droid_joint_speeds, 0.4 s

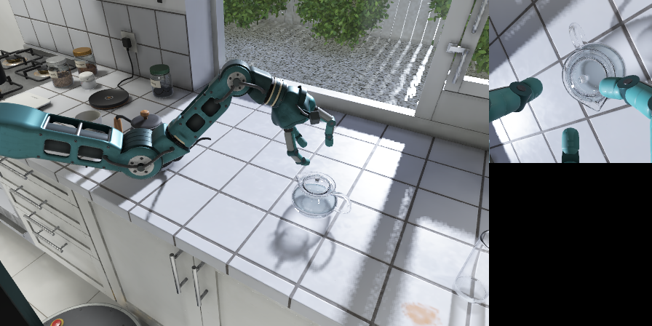R joints 0 59 74 -15 -66 -166, 773 -42 192, 47 -10 -88, -84 25 -48, 61, tips 0 -39 153, 34 20 152, -33 19 153. Torso joints 626. Camera 472 -651 641, 18 78 -60, 97 -23 0

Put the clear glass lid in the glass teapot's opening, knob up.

[0.00, 0.01, 0.01, 0.00, -0.01, 0.00, 0.58, 0.000, 0.000, 0.000, 0.000, 0.000, 0.000, 0.000, 0.000, 0.000, 0.000]
